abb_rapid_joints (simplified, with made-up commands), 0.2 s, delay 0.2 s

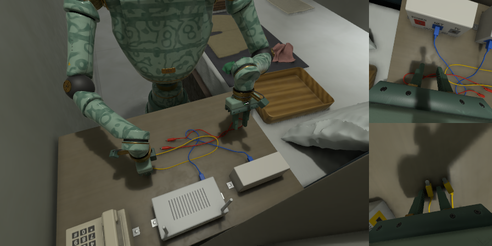R joints 49 18 -56 75 79 -109 159, 506 -136 15, 1 1 -100, -99 -14 -1, 31. L joints 23 35 -31 124 73 -128 97, 431 238 114, 33 6 -94, 17 -99 0, 31. Torso joints 355. Base. Camera 799 -56 702, -57 12 -82, 17 98 2
T_ROB_R: MoveAbsJ [49.1,18.2,-55.6,74.6,78.8,-109.1,159.4], v10, fine, tool0;
T_ROB_R: g_MoveTo 30.5;
T_ROB_L: MoveAbsJ [23.5,35.4,-30.5,123.6,72.6,-128.3,97.3], v10, fine, tool0;
T_ROB_L: g_MoveTo 30.5;
Set_torso [354.6];
Set_base [0.0,0.0,0.0];

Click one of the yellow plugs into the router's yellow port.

T_ROB_R: MoveAbsJ [49.2,18.1,-55.6,74.3,78.7,-109.0,159.2], v10, fine, tool0;
T_ROB_R: g_MoveTo 0.0;
Set_base [0.2,0.0,0.0];
